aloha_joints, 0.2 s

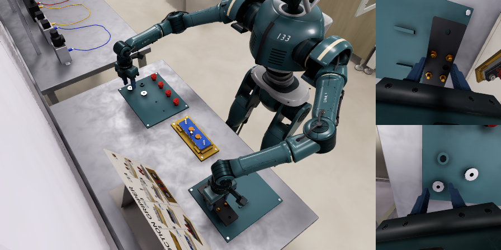R joints 56 48 -52 62 -115 90 -12, 539 -430 46, 0 -1 -100, -32 95 -1, 43. L joints 87 36 -108 62 -83 72 -66, 577 296 58, 0 0 -100, 100 -1 0, 56. Torso joints 452. Base. Camera 911 584 1035, -36 -51 -78, -82 58 0
[1.525, 0.637, -1.889, 1.090, -1.442, 1.251, -1.145, 0.51, 0.979, 0.834, -0.906, 1.088, -2.009, 1.565, -0.201, 0.39, 0.452, 0.000, 0.000, 0.000]

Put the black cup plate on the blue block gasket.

[1.582, 0.655, -1.881, 1.183, -1.446, 1.297, -1.075, 0.39, 0.962, 0.818, -0.914, 1.059, -2.017, 1.531, -0.211, 0.39, 0.452, 0.000, 0.000, 0.000]
